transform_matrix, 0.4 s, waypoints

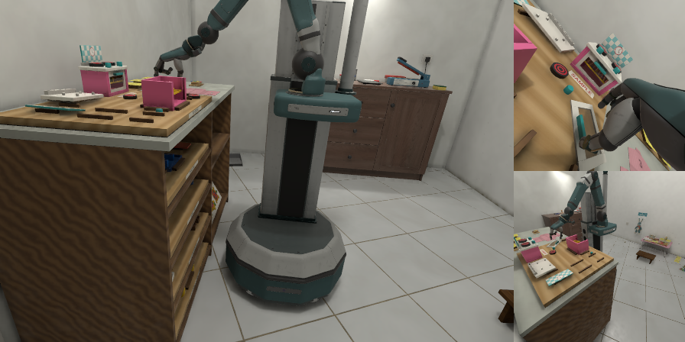R 59 -524 877, -7 -23 -97, 7 -97 23, 41, tips 15 8 124, 15 85 125, 6 44 74. Base. Camera 1189 -86 1012, -92 -6 -39, -9 99 6
matrix: 0.995 0.065 -0.072 0.059 0.047 -0.972 -0.232 -0.524 -0.085 0.227 -0.970 0.877; gripper: 0.041; thumb: 0.015 0.008 0.124; index: 0.015 0.085 0.125; middle: 0.006 0.044 0.074
base: 0.000 0.000 0.000

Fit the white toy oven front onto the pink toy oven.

matrix: 0.783 0.503 -0.365 0.060 0.403 -0.858 -0.318 -0.524 -0.473 0.102 -0.875 0.875
base: 0.000 0.000 0.001
